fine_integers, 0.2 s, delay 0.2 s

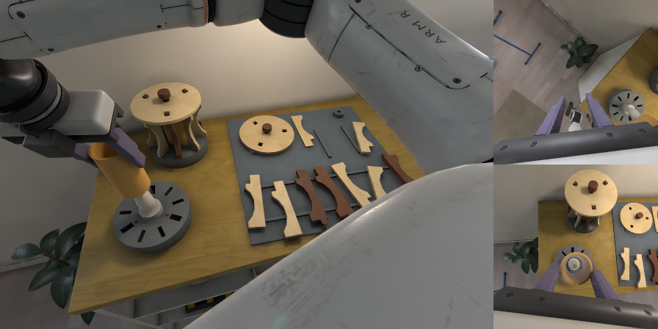R 483 12 227, 29 -17 -94, -51 -86 0, 61. L 500 300 248, 0 0 -100, 50 -87 0, 50. Base. Head -32 50. Camera 135 -41 533, 54 -34 -77, -53 -85 0
48312,1190,22739,29020,-7892,5096,6072,50045,29958,24833,-30341,-8123,51,5050,0,0,0,-5619,8740

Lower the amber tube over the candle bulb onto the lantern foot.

48332,1172,19890,29019,-7888,5106,5839,50032,29932,24821,-30340,-8124,51,5050,-2,0,-1,-5617,8739
